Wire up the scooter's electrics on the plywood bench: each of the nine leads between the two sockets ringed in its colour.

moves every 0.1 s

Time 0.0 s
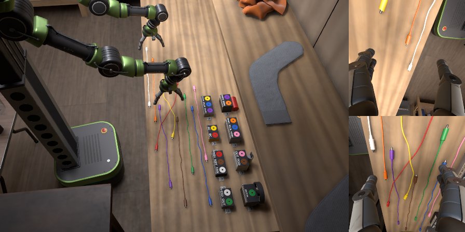C555 R488796480500600500597500525126t500425646i512574647m488574647e426710463 L460796586500600500403500475126t500575645i512426647m488426647e398710570

R498499499 L498499500
hold
hold
hold
R498498500
L498498499
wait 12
R499498501t500501500i500499500m500499500 L499498501500500499500t500499500i500501500m500501500
R501496507500500497500t500509500i500491500m500491500 L502496507500500497500t500491500i500509500m500509500
R505492516501500494500t500512500i500488500m500488500 L504492517501500494500t500488500i500512500m500512500
R507485534502499488500t500511500i500489500m500489500 L508485535502499488500t500489500i500511500m500511500
R508477551503499482500t500510499i500490499m500490499 L508478553504499482500t500489500i500511500m500511500
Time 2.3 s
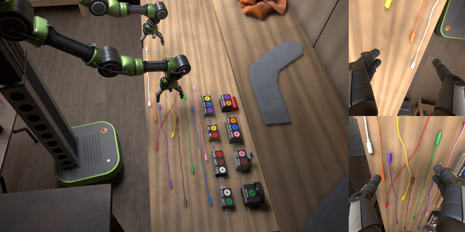C555 R490794484505600501597495525109t500436646i512562647m488562647e425711465 L462795591505600501403505475109t500564646i512438647m488438647e396712572

R501471568504499478500t500511500i500489500m500489500 L503472571506499478500t500489500i500511500m500511500
R491468578505500477500t500511500i500489500m500489500 L493469581508499477500t500489500i500511500m500511500
R475469583507500478500t500512500i500488500m500488500 L477469587509500478500t500489500i500511500m500511500
R460472583508500481500t500511497i500489496m500489496 L461472587510500481500t500489497i500511496m500511496
R443480577508500485500t500511493i500489492m500489492 L444479581511500485500t500489493i500511492m500511492
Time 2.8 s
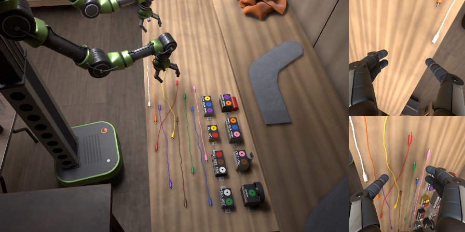C555 R487783513533594507591466525075t500453645i512545646m488545646e408721472 L460784621533594509409535476076t500547645i512454646m488454646e381721579

R430488569508500489500t500513486i500487485m500487485 L431486573511499489500t500488487i500513486m500513486
R419498558507500493500t500512486i500488487m500488487 L419497562510499493500t500488486i500512487m500512487
R411507546t500511491i500489492m500489492 L411505552508500497500t500489490i500511491m500511491
R406516533503499500500t500510496i500490497m500490497 L405515539505500501500t500489495i500510496m500510496
R403524522501500502500t500509499i500489499m500489499 L403522528503500504500t500490498i500511499m500511499
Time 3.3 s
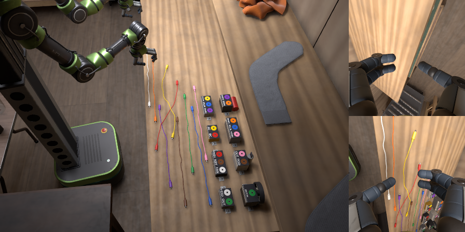C555 R457783537543589513587455522039t500471630i512527631m488527631e387730472 L430783647543588519414546480040t500529630i512473631m488473631e360730578

R403531509498500504500i500495499m500495499 L402530515500500506500t500497498i500502499m500502499
R404535499496500506500t500506500i500495500m500495500 L402534504498500507500t500487494i500509497m500509497
R409537489494500507500t500503498i500498499m500498499 L406537493496500508500t500496500i500504500m500504500
R416536482493500507500t500511494i500491497m500491497 L413537486495500508500t500497502
R433530481493500505500t500504498i500497499m500497499 L431530484495500507500t500496499i500504499m500504499
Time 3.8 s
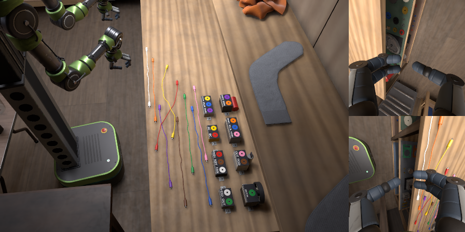C555 R420796537537593508590462524021t500481628i512518630m488518630e372735462 L392796650535592517410538479021t500519628i512481630m488481630e344735570

R452522483495500504500t500510495i500493497m500493497 L451522486496500505500t500485491i500512495m500512495
R472513488t500496504i500503502m500503502 L471513490t500501501i500499501m500499501
hold
R495503497499500501500t500494504
Li500497501m500497501
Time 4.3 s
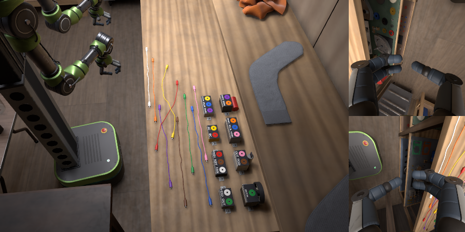C555 R408802533534594504591466525019t500481629i512518630m488518630e368736458 L380802646531594513408534478019t500518629i512482630m488482630e340736565

R499500499
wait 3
R499499498 L499498498
hold
L499498498
R499499498
hold
hold
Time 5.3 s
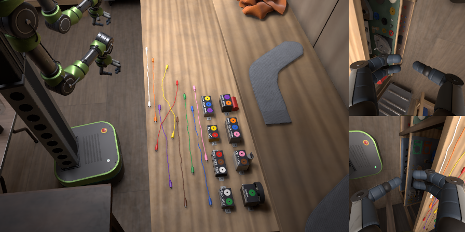C555 R408802533533594503591467526021t500481630i512518631m488518631e368736458 L379802646531594513408533478021t500520629i512482630m488482630e340736565

B502498499
B506491497
B512482493
B519472490
B525464487
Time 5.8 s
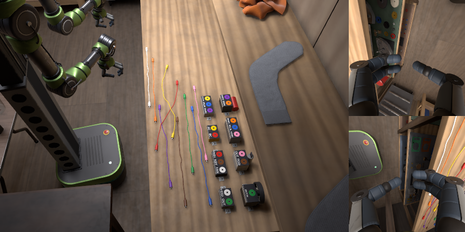C555 R414801527534594502591467524021t500481630i512518631m488518631e373736451 L387802640532594512408534480021t500520629i512482630m488482630e347736559

B530456484
B534450482
B536446480
B537445480
B537445479
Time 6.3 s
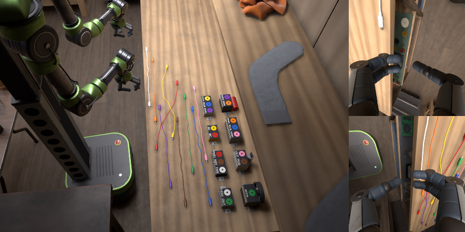C555 R441802499533594501593467518021t500481630i512518631m488518631e394736427 L422802614532594511407533486021t500520629i512482630m488482630e376736536

B536447480
B534450481
B531455484
B526461486
B521469488
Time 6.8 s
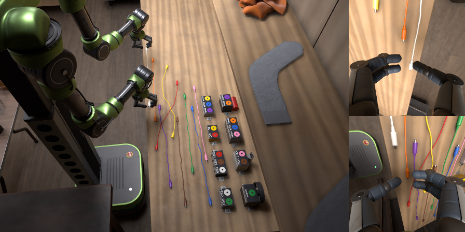C555 R464802470533594499594467512021t500481630i512518631m488518631e412736402 L453801586532594509406533492021t500520629i512482630m488482630e401736513

B515478491
B509488496
hold
hold
hold
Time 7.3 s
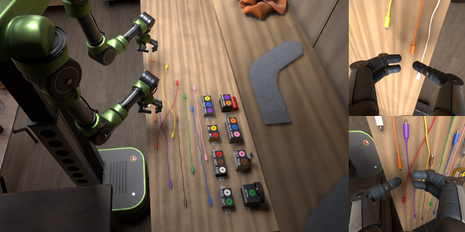C555 R468802463533594498594467510021t500481630i512518631m488518631e417736396 L459801580533594508406533493021t500520629i512482630m488482630e407736506

hold
hold
hold
hold
hold
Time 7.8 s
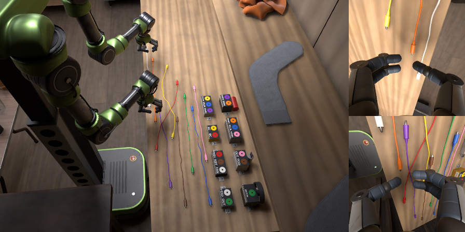C555 R469802464533594498594467510021t500481630i512518631m488518631e417736396 L460801580533594508406533494021t500520629i512482630m488482630e407736507

hold
R499504500500500501500 L499504500500500501500
R499510500500500502500 L499510500500500502500
R500520501500500504500 L499520501500500504500
R500528502500500505500 L499527501500499505500
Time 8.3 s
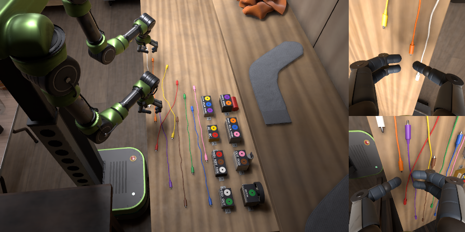C555 R468804464532595498594469510021t500481630i512518631m488518631e417736397 L459804580531595508405532493021t500520629i512482630m488482630e408736507

R500527502500500505500 L499527502499499505500
R500522501 L499522502
R499513500500500502500 L499513501500500502500
L499506500
hold
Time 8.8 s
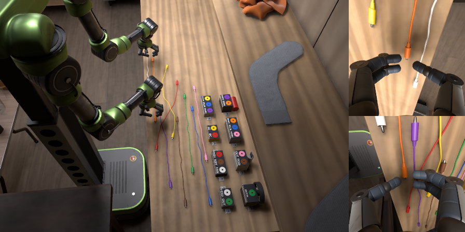C555 R469812465527596497596473510021t500481630i512518631m488518631e420735400 L459813581527596507404527493021t500520629i512482630m488482630e410735511

R499500499
hold
hold
hold
hold
R500506500500501506500t500502499i500499499m500499499 L502505496499500507500
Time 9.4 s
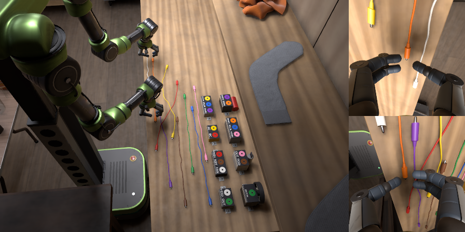C555 R469813465527596497596473510021t500481630i512518631m488518631e420735400 L459813581527596508404527493021t500520629i512482630m488482630e410735511

R501512501499502512500t500506497i500496498m500496498 L505511493499500513500
R502517502499503516500t500502499i500498500m500498500 L508516491499501516500
R503519503499503517500t500506497i500495498m500495498 L508519492499501516500
R502519502499502514500t500498502i500500501m500500501 L506519494498501514500
R501518500499502511500i500501501m500501501 L503517495499500511500
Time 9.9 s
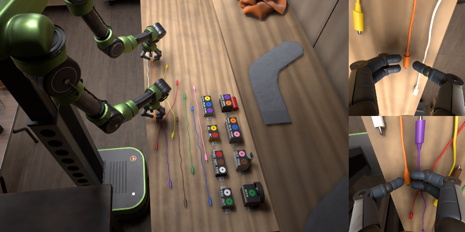C555 R469819466509599496599491507011t500486627i512514629m488514629e428733408 L461819579509599506401509493021t500520629i512482630m488482630e418733517

R500514499499501507500 L501513497499500507500
R499511498 L499509497500500504500
L499505498
hold
Rt500498501
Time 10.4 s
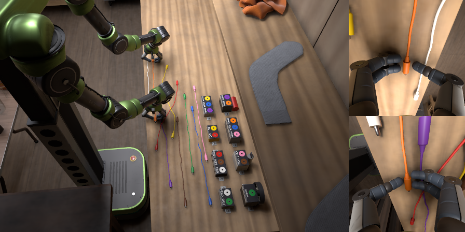C555 R469822466503600495600497507015t500484628i512516630m488516630e432731412 L461822578502600505400502493020t500519628i512482630m488482630e423731520

R500503499500500500500t500502501i500496500m500496500 Lt500498501i500504500m500504500
Rt500503501i500495500m500495500 Lt500497501i500505500m500505500
Rt500503502 Li500505500m500505500
Rt500498502i500495500m500499500 Lt500497501i500505500m500505500
Ri500495501m500501500 Lt500497501i500505500m500505500
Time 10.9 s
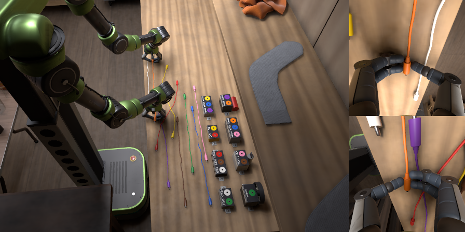C555 R469822466502600495600498507009t500486628i512512631m488513631e433731412 L461823578502600505400502493012t500515628i512487630m488487631e423731520

Rt500499501i500500499m500499499 Li500505500m500505500
R499503498t500505499i500497498m500495498 Lt500502502i500505500m500499500
Rt500510495i500494496m500491496 Lt500499500i500501499m500502498
Rt500512493i500491495m500489494 Lt500494497i500504497m500506496
Lt500489493i500507495m500510494
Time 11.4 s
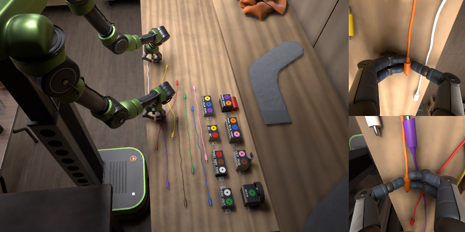C555 R469823466503600495600498506006t500488627i512511630m488512630e433731412 L461823578502600505400502493008t500515628i512490630m488488630e423731520

Lt500488493i500509495m500510495
Rm500490495
hold
hold
R498499499500500499500t500516489i500486492m500485491 L499499499500500499500t500484489i500514492m500515491
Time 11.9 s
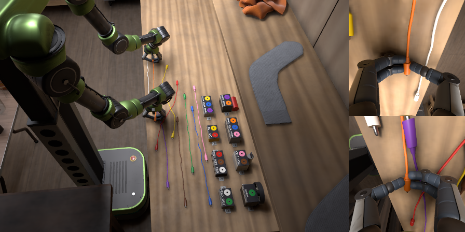C555 R469823466503600495600497506006t500488626i512511629m488512630e433731412 L462823578502600505400502493006t500513626i512491629m488489630e423731520

R498496499500500497500t500522482i500481488m500479487 L498496498500500497500t500478482i500519487m500521486
R497492500500499494500t500522481i500480487m500479486 L497491498500500494500t500478481i500520487
R497486499501499492500 L497485496500500491500t500478482
R500480497503501491500t500521483 L500479493500499487500t500479484
R505475492507503493500t500520485 L504475488499498484500t500480485i500520486m500522485
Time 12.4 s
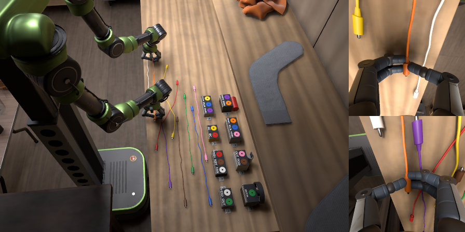C555 R469819466511599497599489506003t500491624i512510629m488512631e428733408 L462819577512599505401512493003t500510623i512490630m488488631e418733516

R514471485513506496500 L513470480496496480500
R524467478520509500500 L521467473493494477500
R531465472525510501500 L528464467490492474500
R535463469527511501500 L532463464489492473500
R536462467529512499500 L534462462487492472500
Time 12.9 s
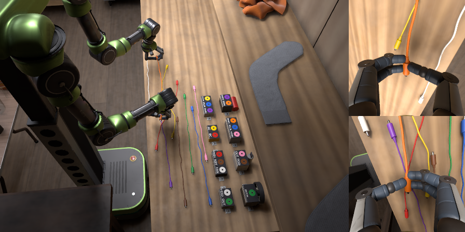C555 R479806458513596523599489491003t500491624i512510629m488513631e421736395 L472806566542591498411541481003t500510623i512490630m488488631e408736506

R537461467530512496500 L535461461486493471500
R537461466531513493500 L536460459485493470500
R539460466531514490500 L537459457484493470500
R540458467531515487500 L540458453481492470500
R541457468530517486500 L542457450478491472500
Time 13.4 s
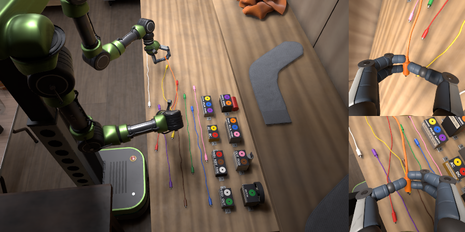C555 R493792447527580554595488471003t500491624i512510629m488513631e413737387 L486791551571569488432564464003t500510623i512490630m488488631e402737499

R542456470529519485500 L543456447474490473500
R542456472528520485500 L543455446471490475500
R541457474527522484500 L542456445469490478500
R540458476526522483500 L542457444467491480500
R538460481524523482500 L541459442467492482500
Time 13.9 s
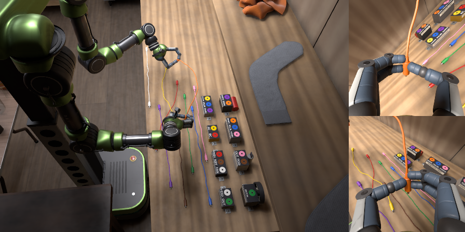C555 R512772436559544567578486440003t500491624i512510629m488513631e407737386 L505772528592534479462560429003t500509623i512490630m488488631e397737494

R536461487521522482500 L541461440467493484500
R534463493519523482500 L540462436467494486500
R533463497517523483500 L538464434466495488500
R531465500516523485500 L537465435466496492500
R528468501514522488500 L534468438467497495500
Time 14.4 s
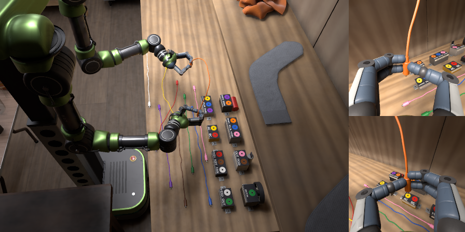C555 R527757434584513552553489416003t500491624i512510629m488513631e403737386 L520757503597509478476528407003t500509623i512490630m488488631e394737493

R522474501511518491500 L528474450473498498500
R516481501508513494500 L520481462479499499500
R509488500505508496500 L511489478
L505495488493500500500
hold
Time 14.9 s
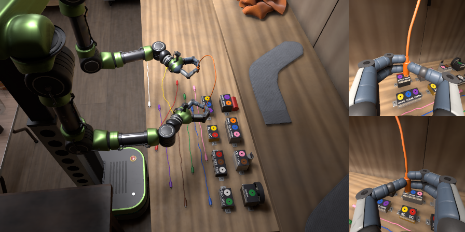C555 R532751434592503540540494408003t500491624i512510629m488513631e403737386 L527751492598503478478507403003t500509623i512490630m488488631e395737495

hold
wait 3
L499499500
R499499501
L499499501
hold
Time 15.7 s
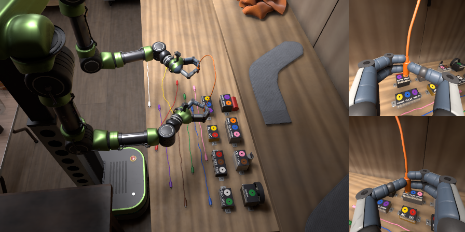C555 R532751434592503539540494408003t500491624i512510629m488513631e403737385 L527751491598503478478506403003t500509623i512490630m488488631e395737495

hold
hold
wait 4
R499500500 L499501499
R499505500e500505500 L499505499e500505500
R499511500e500512500 L499512500e500512500
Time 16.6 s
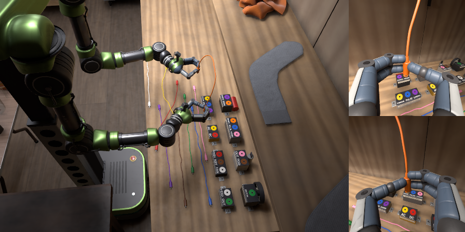C555 R532752434592503539540494408003t500491624i512510629m488513631e403737385 L527752491598503478478506403003t500509623i512490630m488488631e395737495

R499520500e500520500 L499520500e500520500
R499527500e501525500 L499527500e501525500
R499533499e501528500 L499532500e501528500
R499532499e501529500 L499532500e501529500
R499530499e501529500 L499530500e501529500
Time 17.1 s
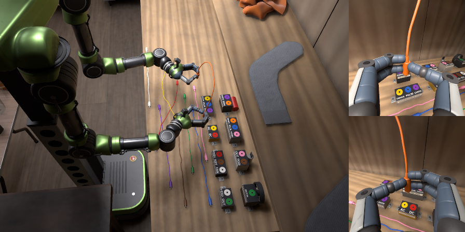C555 R532763434592503539540494408003t500491624i512510629m488513631e403746386 L527763492598503478478506403003t500509623i512490630m488488631e395746495

R499528500e500529500 L499528500e500529500
R499528500e500529500 L499528500e500529500
R499528500e500529500 L499528500e500529500
R499528500e500529500 L499528499e500529500
R499528500e500529500 L499529499e500529500
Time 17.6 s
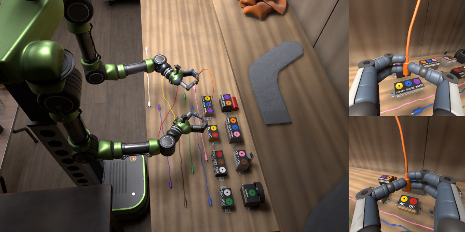C555 R532774434592503539540494408003t500491624i512510629m488513631e403757386 L527774492598503478478506403003t500509623i512490630m488488631e395757495

R499527500e500529500 L499528499e500529500
R499528500e500529500 L499528500e500529500
R499528500e500529500 L499527500e500529500
R499527500e500529500 L499527500e500529500
R499524500e500529500 L499524500e500529500
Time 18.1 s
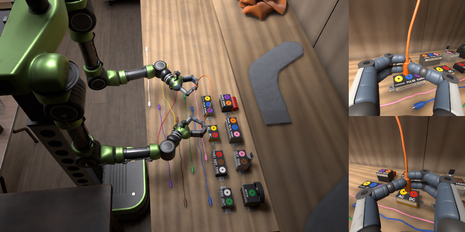C555 R532785434592503539540494408003t500491624i512510629m488513631e403769386 L527785491598503478478506403003t500509623i512490630m488488631e395769495

R499517500e499525500 L499518500e499525500
R499510499
hold
hold
hold
R499500500
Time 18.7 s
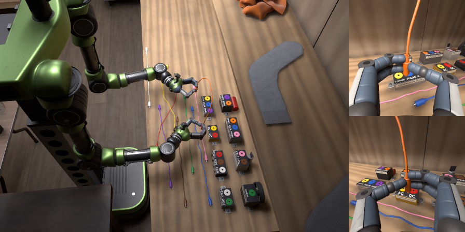C555 R532789434592503539540494408003t500491624i512510629m488513631e403775386 L527789492598503478478506403003t500509623i512490630m488488631e395775495

hold
hold
R503500502 L503500499
R508501505 L508501497
R519503510 L520503495
R530505515 L532505492500500499500
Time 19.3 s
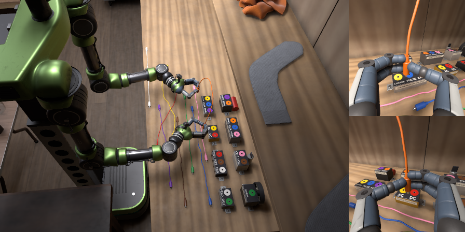C555 R536789436592502539540494408003t500491624i512510629m488513631e406775386 L531789491598503478478506403003t500509623i512490630m488488631e397775495

R540506519501500500500 L542506490
R546507522 L548507489
R549507523 L551507488
R549506524 L552507488
R549506524 L552507487
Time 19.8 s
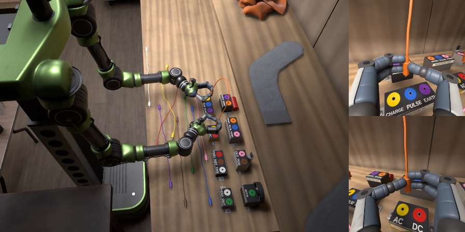C555 R554792444592502540540495408003t500491624i512510629m488513631e424774389 L550792486598502478478506403003t500509623i512490630m488488631e414774499

R549506524 L552507487
R548506523 L550507488
R545506522 L547506489
R537505518 L538505491
R527503513 L528503493
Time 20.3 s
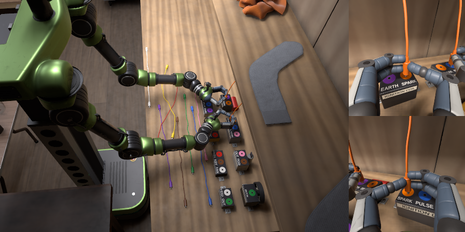C555 R572795453592502540540495408003t500491624i512510629m488513631e446767395 L569795482598502478478506403003t500509623i512490630m488488631e434768501

R515501508 L516501495
hold
hold
hold
hold
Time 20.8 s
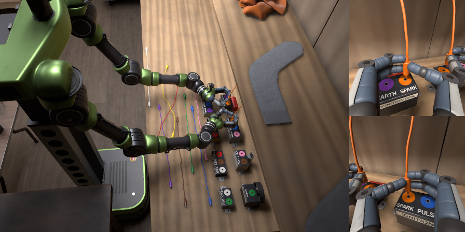C555 R575795454592502540540495408003t500491624i512510629m488513631e451765396 L572795481598502478478506403003t500509623i512490630m488488631e439766501

hold
hold
hold
hold
R499503499 L500503500502500500500
R500506499 L501507500
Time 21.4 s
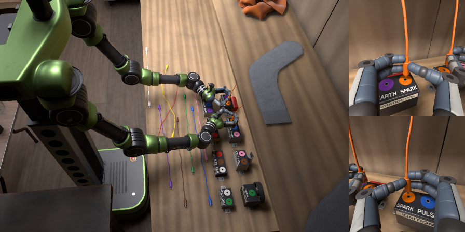C555 R575795454592502540540495408003t500491624i512510629m488513631e451765396 L572796481598502478478506403003t500509623i512490630m488488631e439766501

R500508499 L502509500502500500500
R500508500 L502509500
R500508500 L501508500
R500507500 L501507499
R500507500 L500507499
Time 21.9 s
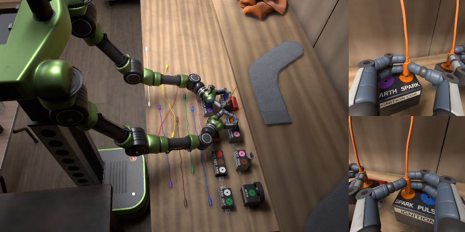C555 R576799454592502540540495408003t500491624i512510629m488513631e453764397 L573799481598502478478508403003t500510623i512490630m488488631e442765501

R499508500 L498509500
R497511499 L497511500
R496515498 L497514501
R495517498 L496517501
R495519498 L496519501
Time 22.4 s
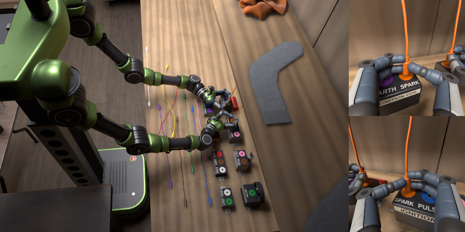C555 R575800454592501540540494408003t500491624i512510629m488512631e456762398 L573801481598501478478508403003t500510623i512490630m488488631e444764501

R495521498 L496520501
R495522498t500520484m500477485 L496520500
L496518500
hold
hold
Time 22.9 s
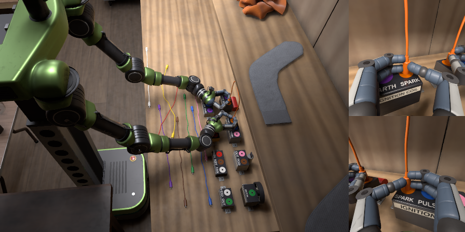C555 R575801454592500540540494408003t500491625i512510629m488512631e457761398 L572802481598500478478509403003t500510624i512490630m488488632e446763502

hold
R498512499500500502500 L497512500500500501500
R499506499500500501500 L498506500
R499502500 L499502500
R500499500500500500500 L500500500500500500500t500481486
